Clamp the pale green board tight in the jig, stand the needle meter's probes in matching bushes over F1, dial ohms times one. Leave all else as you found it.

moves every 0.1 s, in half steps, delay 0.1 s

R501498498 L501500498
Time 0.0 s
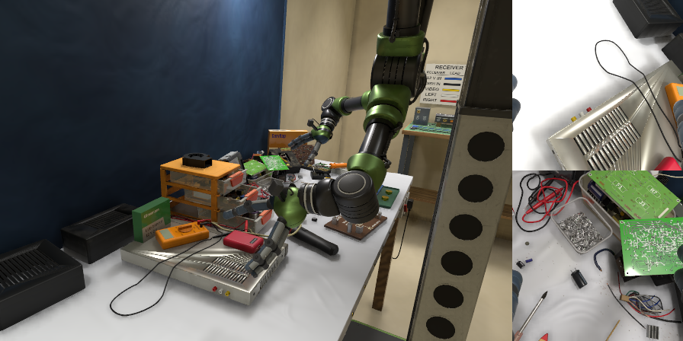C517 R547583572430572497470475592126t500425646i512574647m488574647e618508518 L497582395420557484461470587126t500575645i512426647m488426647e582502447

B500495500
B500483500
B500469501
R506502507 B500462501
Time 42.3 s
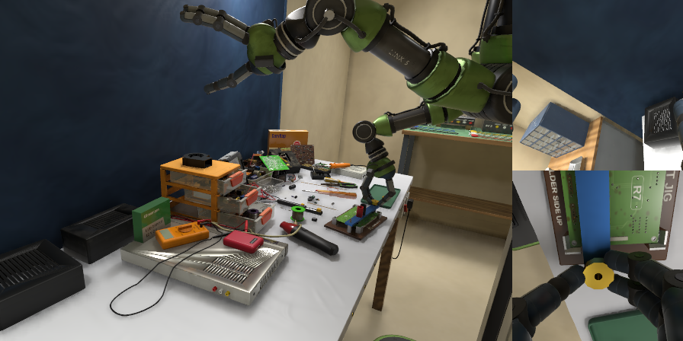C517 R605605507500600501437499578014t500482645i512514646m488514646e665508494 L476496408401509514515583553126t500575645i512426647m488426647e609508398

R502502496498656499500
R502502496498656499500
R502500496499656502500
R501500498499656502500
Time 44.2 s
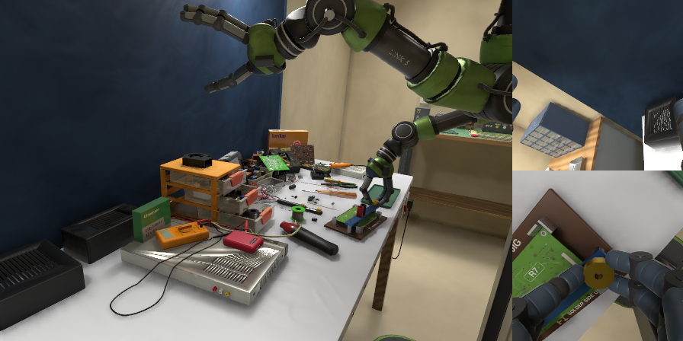C517 R605605507500600499599500516017t500481645i512516646m488515646e690503485 L476496408401509514515583553126t500575645i512426647m488426647e609508398

hold
R501498498500492500500t500497500i500503500m500503500
R503496499500468500500t500499500i500503500
R503494499502434501500
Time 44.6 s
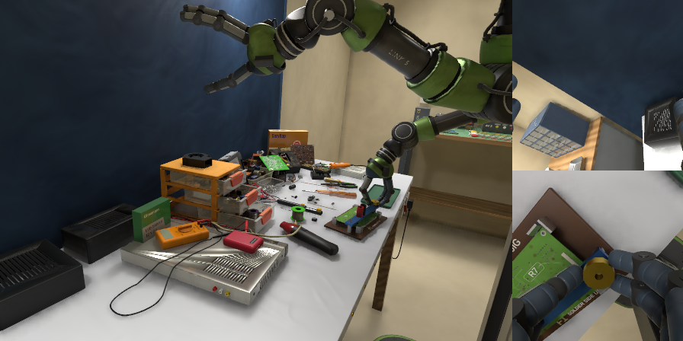C517 R605605507500600499598500517022t500479645i512518646m488518646e690503484 L476496408401509514515583553126t500575645i512426647m488426647e609508398

R501492498502398501500i500502500m500503500
R499492497499370502500t500499500i500502500m500503500
R501494498497352501500
R500496500497344501500m500502500
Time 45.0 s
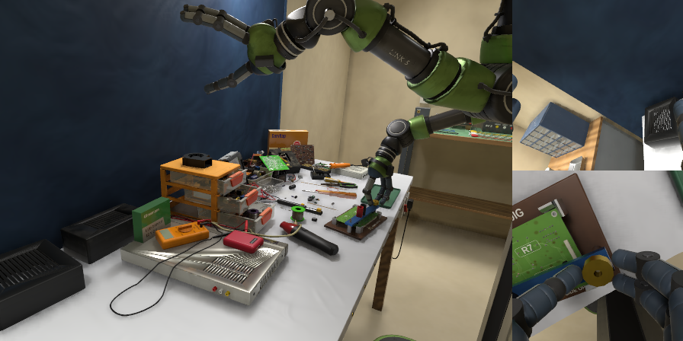C517 R605604507501600501582499557025t500478645i512521646m488520646e686504484 L476496407401509514515583553126t500575645i512426647m488426647e609508398

R502496501497342501500t500499500
R503498499498344499500i500501500
R504498500499344497500
R504498500499344497500
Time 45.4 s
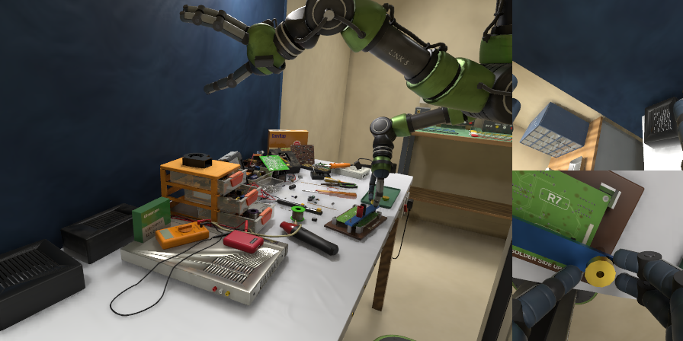C517 R605604507499600501501499600028t500477645i512522646m488522646e672507490 L476496408401509514515583553126t500575645i512426647m488426647e609508398

R504498500499342497500
R504498502499342497500t500499500
R504500502501342498500
R504498502501344498500
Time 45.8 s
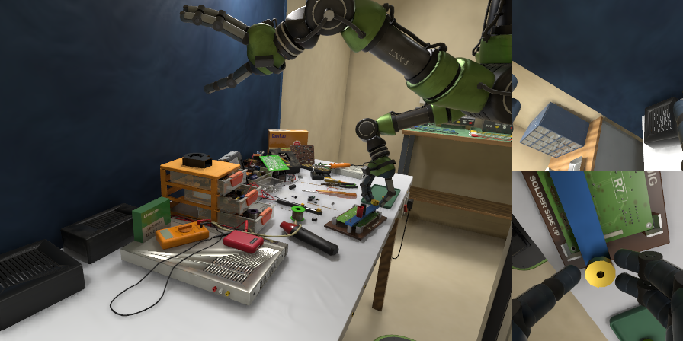C517 R605604507499600500426499567028t500477645i512522646m488522646e665508494 L476496408401509514515583553126t500575645i512426647m488426647e609508398

R504498502501344498500
R504498502501344498500
R502500501503344499500
R502500501503344499500
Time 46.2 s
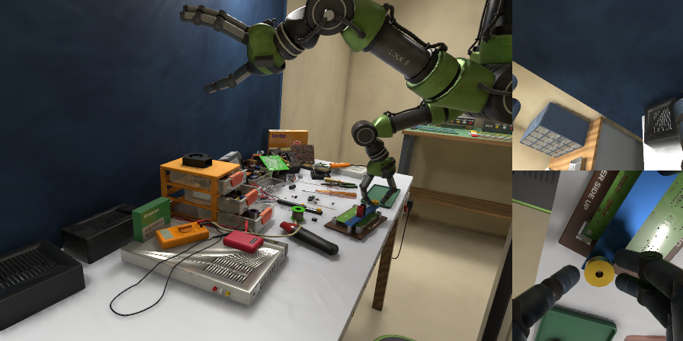C517 R605604507499600499400499499029t500476645i512522646m488522646e664508495 L476496408401509514515583553126t500575645i512426647m488426647e609508398

R502500501502344501500
R502498501500344500500
R502498501500342500500
R502498501502342501500
